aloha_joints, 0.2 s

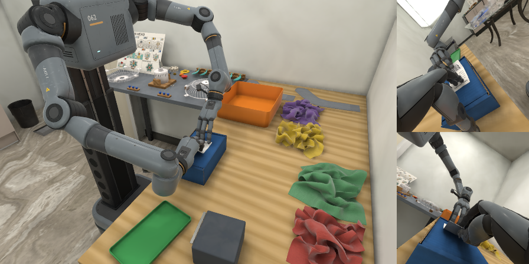R joints 28 29 -23 57 124 -84 -94, 519 -97 100, -13 74 -66, 6 67 74, 0, tips 16 42 122, 24 56 123, 6 57 123, -13 56 120. L joints 63 51 -100 83 -41 25 97, 502 45 82, 2 -7 -100, -11 99 -7, 96, tips 17 13 122, 29 -106 123, 6 -111 124, -18 -107 121. Torso joints 771. Base. Camera 894 -687 639, -42 72 -55, 88 48 -4
[1.105, 0.893, -1.743, 1.451, -0.709, 0.441, 1.687, 1.00, 0.017, 0.013, 0.122, 0.029, -0.106, 0.123, 0.006, -0.111, 0.124, -0.018, -0.107, 0.121, 0.496, 0.503, -0.396, 1.001, 2.165, -1.467, -1.643, 0.00, 0.016, 0.042, 0.122, 0.024, 0.056, 0.123, 0.006, 0.057, 0.123, -0.013, 0.056, 0.120, 0.771, 0.000, 0.000, 0.000]

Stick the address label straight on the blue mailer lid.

[0.946, 0.928, -1.611, 1.433, -0.637, 0.484, 1.498, 1.00, 0.017, 0.013, 0.122, 0.029, -0.106, 0.123, 0.006, -0.104, 0.126, -0.018, -0.107, 0.121, 0.497, 0.502, -0.397, 0.998, 2.165, -1.467, -1.643, 0.00, 0.017, 0.046, 0.121, 0.024, 0.053, 0.123, 0.006, 0.055, 0.122, -0.013, 0.057, 0.120, 0.771, 0.000, 0.000, 0.000]
